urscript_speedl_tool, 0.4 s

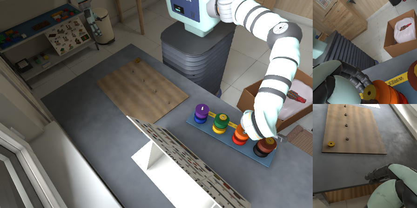R -363 599 1019, 30 89 33, 2 34 -94, 81, tips 13 -10 103, 18 89 104, 3 90 105. L 283 650 364, 0 100 0, -25 0 -97, 20, tips 13 -23 104, 20 -56 105, 5 -54 104. Base. Camera 1500, -6 80 60, 100 7 0

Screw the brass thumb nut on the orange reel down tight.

speedl(in_tool([-0.001, 0.001, 0.000, 0.00, 0.00, 0.00]), a=5) # right
rq_move(0) # right
set_thumb([0.000, 0.000, 0.000]) # right
set_index([0.000, 0.000, 0.000]) # right
set_middle([0.000, 0.000, 0.000]) # right
speedl(in_tool([0.001, -0.004, 0.000, -0.01, 0.01, 1.90]), a=5) # left
rq_move(240) # left
set_thumb([0.000, -0.001, -0.001]) # left
set_index([0.000, 0.000, 0.000]) # left
set_middle([0.000, 0.002, 0.001]) # left
set_base([0.000, 0.000, 0.000])
